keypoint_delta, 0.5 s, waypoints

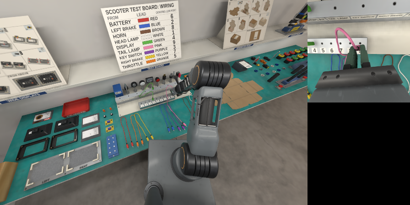R 165 664 571, -25 86 45, 88 0 48, 12. Base. Head 0 55. Camera 1559, 0 82 57, 100 0 0

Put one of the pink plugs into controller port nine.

R498513510510498508489498497 B500500500 E499500
